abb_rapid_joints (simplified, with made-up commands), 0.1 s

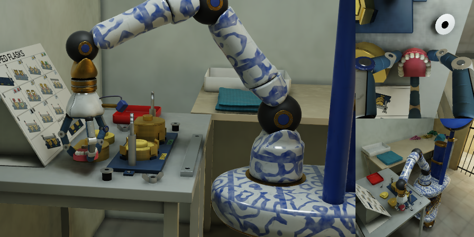R joints -5 29 19 86 -10 67 -32, 532 156 50, -1 -1 -100, 53 85 -1, 50, tips 0 -33 146, 28 16 147, -29 17 146. Torso joints 361. Base. Camera 222 1305 420, 8 -97 -24, -100 -8 2
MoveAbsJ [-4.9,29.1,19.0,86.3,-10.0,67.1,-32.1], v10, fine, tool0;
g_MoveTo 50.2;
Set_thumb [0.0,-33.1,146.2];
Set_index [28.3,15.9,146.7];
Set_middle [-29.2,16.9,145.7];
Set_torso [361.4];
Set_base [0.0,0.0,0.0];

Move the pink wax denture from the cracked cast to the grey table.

MoveAbsJ [-5.7,31.5,18.5,87.7,-10.9,62.8,-31.1], v200, fine, tool0;
g_MoveTo 35.3;
Set_thumb [0.0,-26.4,144.3];
Set_index [19.7,9.9,143.8];
Set_middle [-22.7,13.2,143.9];
Set_base [0.1,0.0,0.0];
